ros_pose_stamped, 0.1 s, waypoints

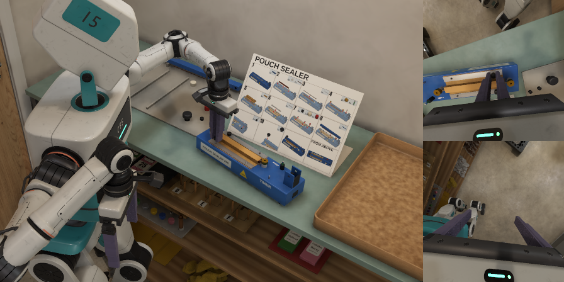R 260 -340 265, 0 0 -100, 0 -100 0, 128. L 376 292 97, 0 0 -100, -83 56 0, 14. Base. Camera 581 -1134 1250, -12 77 -63, 98 18 3
right_pose: {position: {x: 0.2605, y: -0.3397, z: 0.2652}, orientation: {x: 1.000, y: 0.000, z: 0.000, w: 0.000}}
right_gripper: {position: 0.1280}
left_pose: {position: {x: 0.3758, y: 0.2920, z: 0.0972}, orientation: {x: -0.472, y: 0.882, z: -0.001, w: 0.002}}
left_gripper: {position: 0.0139}
base: {forward: 0.0000, left: 0.0000, turn_left: 0.000}

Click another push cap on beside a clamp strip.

right_pose: {position: {x: 0.2605, y: -0.3399, z: 0.2650}, orientation: {x: 1.000, y: 0.000, z: 0.000, w: 0.000}}
left_pose: {position: {x: 0.3758, y: 0.2920, z: 0.0932}, orientation: {x: -0.471, y: 0.882, z: -0.002, w: 0.002}}
left_gripper: {position: 0.0059}
base: {forward: 0.0000, left: 0.0001, turn_left: 0.000}
